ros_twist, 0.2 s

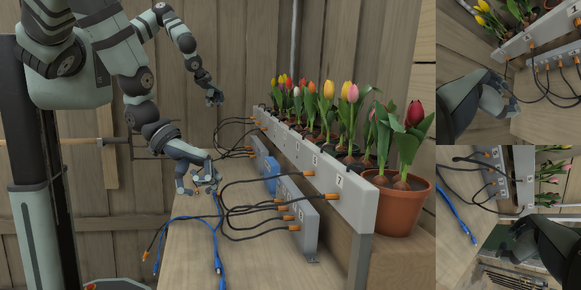R 422 -428 954, 10 -52 -85, 99 2 10, 12, tips 14 22 90, 14 57 92, 6 36 63, -8 34 56. L 484 261 1031, 0 0 -100, -77 -64 0, 12, tips 14 -22 90, 14 -57 91, 6 -37 63, -8 -34 55. Base. Camera 429 -961 1198, 5 96 -26, 100 -6 -1

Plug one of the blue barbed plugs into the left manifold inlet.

right_twist: {linear: {x: 0.005, y: -0.027, z: -0.198}, angular: {x: -0.08, y: -0.06, z: 0.09}}
right_gripper: {position: 0.012}
right_thumb: {thumb_x: 0.000, thumb_y: 0.000, thumb_z: 0.000}
right_index: {index_x: 0.000, index_y: 0.000, index_z: 0.000}
right_middle: {middle_x: 0.000, middle_y: 0.000, middle_z: 0.000}
right_ring: {ring_x: 0.000, ring_y: 0.000, ring_z: 0.000}
left_twist: {linear: {x: -0.002, y: -0.001, z: 0.001}, angular: {x: 0.00, y: 0.00, z: 0.00}}
left_gripper: {position: 0.012}
left_thumb: {thumb_x: 0.000, thumb_y: 0.000, thumb_z: 0.000}
left_index: {index_x: 0.000, index_y: 0.000, index_z: 0.000}
left_middle: {middle_x: 0.000, middle_y: 0.000, middle_z: 0.000}
left_ring: {ring_x: 0.000, ring_y: 0.000, ring_z: 0.000}
cmd_vel: {linear: {x: 0.000, y: 0.000}, angular: {z: 0.00}}
